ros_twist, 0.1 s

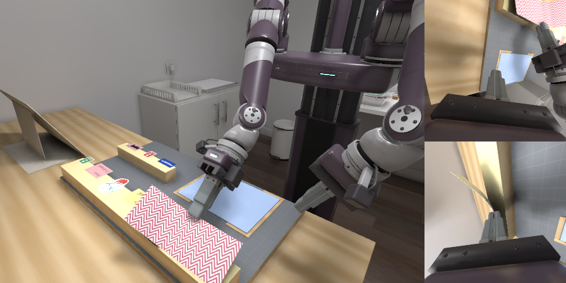R 657 50 105, 75 4 -66, -66 -4 -75, 1. L 523 204 135, 8 -54 -84, 5 -84 54, 0. Base. Camera 923 337 438, -66 -62 -42, -69 72 2

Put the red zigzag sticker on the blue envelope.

right_twist: {linear: {x: 0.025, y: 0.004, z: 0.165}, angular: {x: 0.00, y: 0.00, z: 0.00}}
right_gripper: {position: 0.000}
left_twist: {linear: {x: 0.000, y: 0.000, z: 0.000}, angular: {x: 0.00, y: 0.00, z: 0.00}}
left_gripper: {position: 0.000}
cmd_vel: {linear: {x: 0.000, y: 0.000}, angular: {z: 0.00}}
